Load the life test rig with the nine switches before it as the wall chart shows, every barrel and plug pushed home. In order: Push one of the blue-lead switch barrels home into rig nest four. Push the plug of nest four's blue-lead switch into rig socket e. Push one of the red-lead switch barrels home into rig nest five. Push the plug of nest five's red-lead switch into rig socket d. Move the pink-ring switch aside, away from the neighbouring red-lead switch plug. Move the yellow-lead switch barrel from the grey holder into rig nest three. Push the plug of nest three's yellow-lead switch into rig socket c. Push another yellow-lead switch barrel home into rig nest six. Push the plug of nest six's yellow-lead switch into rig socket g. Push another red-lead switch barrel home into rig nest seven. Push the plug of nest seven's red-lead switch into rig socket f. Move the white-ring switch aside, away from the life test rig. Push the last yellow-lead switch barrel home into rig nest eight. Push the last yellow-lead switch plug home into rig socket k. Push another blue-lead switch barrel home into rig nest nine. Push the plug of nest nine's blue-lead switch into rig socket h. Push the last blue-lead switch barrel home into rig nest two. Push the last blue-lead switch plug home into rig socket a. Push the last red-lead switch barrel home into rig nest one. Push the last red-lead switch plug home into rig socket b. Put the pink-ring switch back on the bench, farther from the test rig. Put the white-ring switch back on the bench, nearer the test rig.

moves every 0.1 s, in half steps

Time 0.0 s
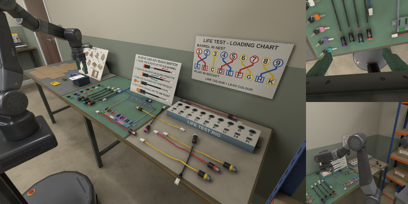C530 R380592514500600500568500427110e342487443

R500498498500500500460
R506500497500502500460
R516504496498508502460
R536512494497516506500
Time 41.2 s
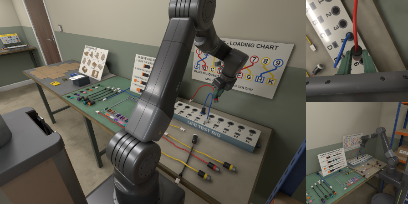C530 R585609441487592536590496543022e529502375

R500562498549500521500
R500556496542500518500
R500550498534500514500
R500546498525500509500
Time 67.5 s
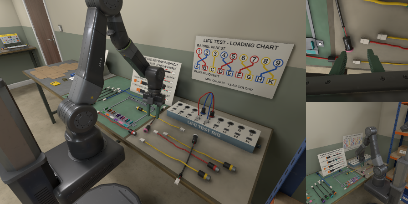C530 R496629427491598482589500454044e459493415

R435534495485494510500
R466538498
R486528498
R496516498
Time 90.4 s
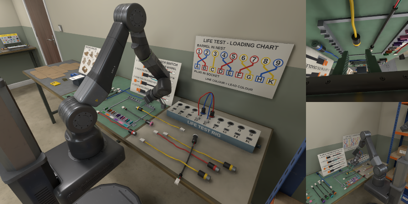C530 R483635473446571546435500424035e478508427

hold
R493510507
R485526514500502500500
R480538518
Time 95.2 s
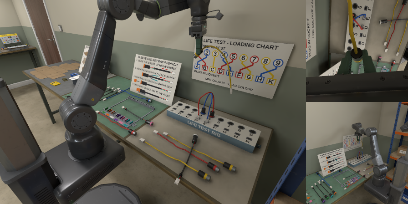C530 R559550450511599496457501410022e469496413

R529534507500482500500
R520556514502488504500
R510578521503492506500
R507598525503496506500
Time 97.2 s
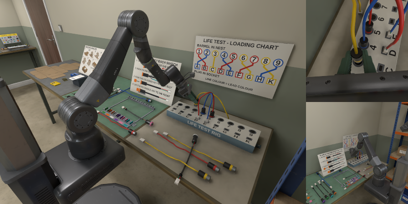C530 R566625458566572478468500405022e481514434

R498520498500500496500
R498508498500500498500
hold
hold
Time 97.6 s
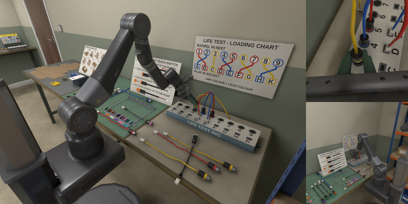C530 R566628459567571478468501405022e482516435

hold
hold
R500500498
R498502498500500498500
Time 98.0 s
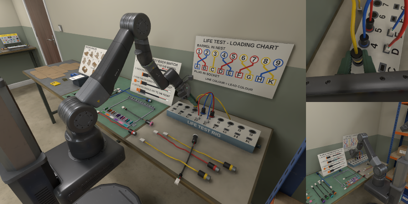C530 R566628458567571478468501405022e482516435

R498506498
R498508500500500498500
R498510500
R498510498500500498500
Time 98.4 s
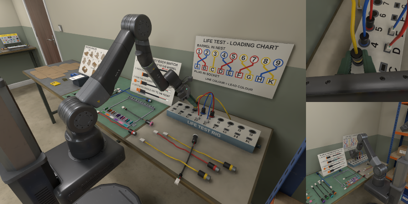C530 R566630459568570478468501405022e483518436

R498508498
R500508498
R500508498
R498508498
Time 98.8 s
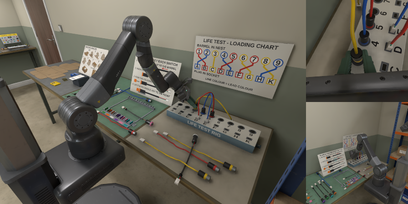C530 R566633458568570478468501405022e484519437

R498508498
R500512498
R500512498
R500514498
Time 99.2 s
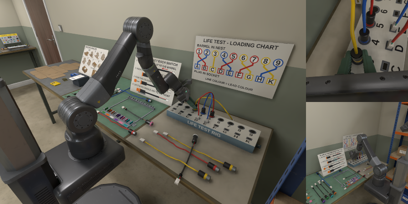C530 R565634459568570478468501405022e485520437

R500514498
R500516498
R500518498
hold
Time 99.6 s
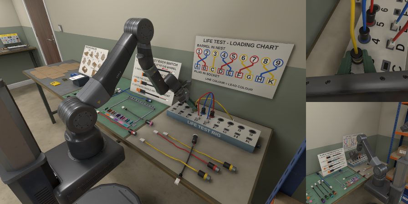C530 R565636459569569478468501405022e486521438

hold
hold
hold
R500504498
R500500498500500502510
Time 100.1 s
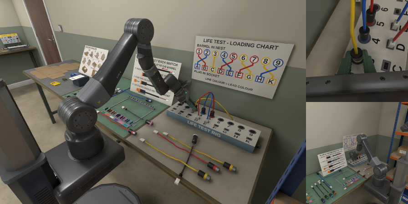C530 R565636459569569478468501405022e486521438

R500498498
hold
hold
hold
hold
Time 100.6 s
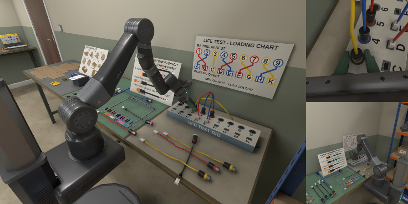C530 R566636458568570478468501405032e486521438

hold
hold
R498498500
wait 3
R492490501
R484478504
R475456509500498500500
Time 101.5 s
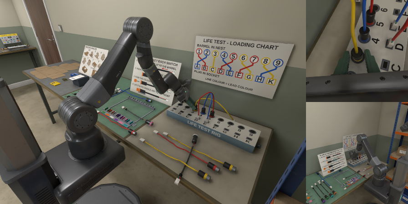C530 R564634459568570478468501405032e484519437

R471440511500494504500
R478434516503484510500
R490440519503476514500
R500456520504470520500
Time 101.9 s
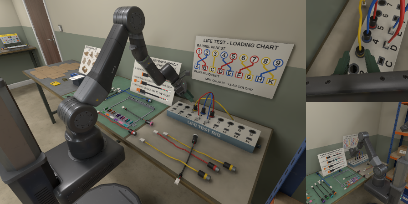C530 R560621462566574486478501402032e476509432

R508472521505464524500
R512482519502462522500
R512486517500464520500
R510490515498466520500
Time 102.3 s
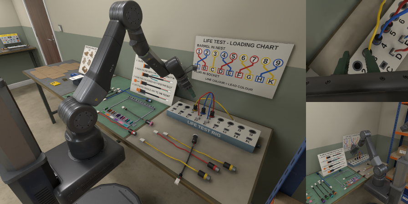C530 R562617467554584503505501400032e475506428

R511492511496468521500
R511492509494466521500
R513488509494460523500
R515484504491452527500
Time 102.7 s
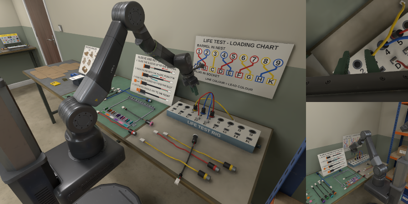C530 R565615469538592513530500405032e477507426

R518478498487444530500
R521468486481436530500
R523454471477428531500
R525442451473422527500
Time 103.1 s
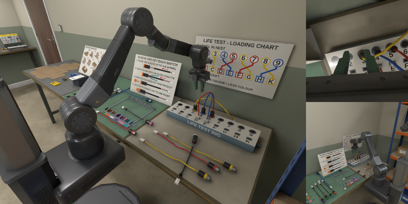C530 R570608467511599511570500428032e486513425

R527436435470420521500
R532442426469418515500
R538452424471416509500
R547472433474414503500
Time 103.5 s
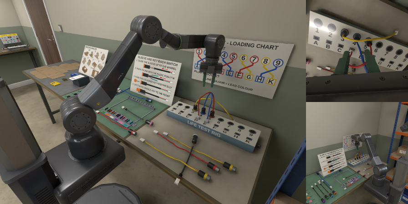C530 R578596452498600492598501481032e494519424

R554492444480412498500
R562520459486412498500
R569538470492412497500
R575560482494410497500
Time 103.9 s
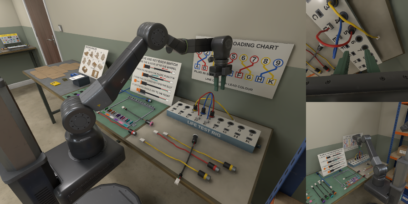C530 R591599443508598483589501545032e501526423

R578574492498412496500
R574586498500418496500
R569590503500428496500
R553586504502446498500
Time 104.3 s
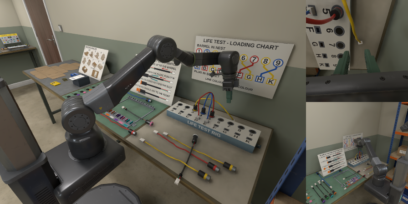C530 R608617442518598489548501588032e510539423

R537574504502464498500
R519550504502482498500
R506530503500492498500
R500514500
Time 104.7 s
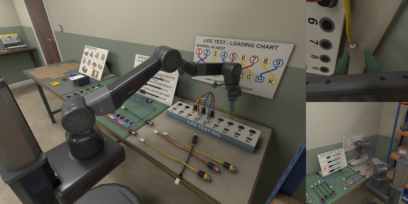C530 R613629443520598493532500595032e515548423

hold
hold
hold
R512514485502510502500
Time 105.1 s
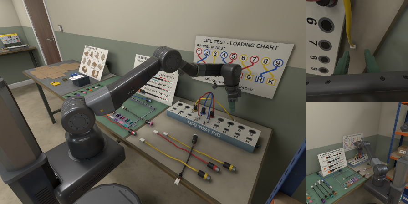C530 R613630443520598493532500595032e515549424

R527532471502518504500
R527546469503516506500
R514546482502510504500
R503540492500506500500
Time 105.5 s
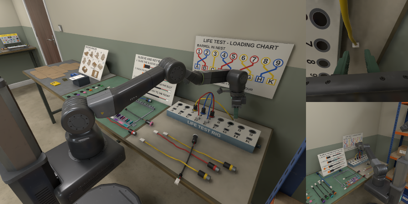C530 R618639437516599493542500591032e521562422

R498530498
R494524501
R494522501
R496518500
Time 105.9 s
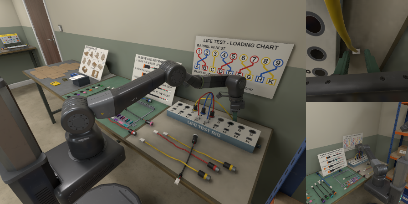C530 R618645437516598492543500590032e521564422

R496514500
hold
hold
hold
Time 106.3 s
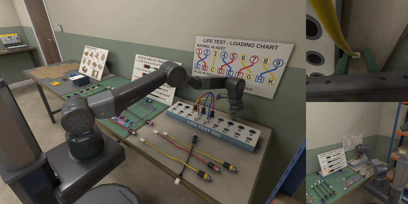C530 R618647437516598492543500590032e521565422

R498498498500500500468
hold
hold
hold
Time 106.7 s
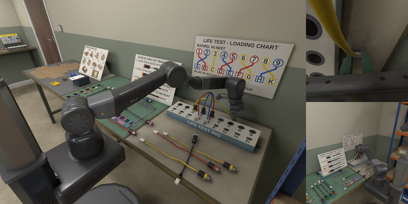C530 R618648437516598492543500590016e521565422

hold
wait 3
R496486500
R494470499500502500500
R487444491500510500500
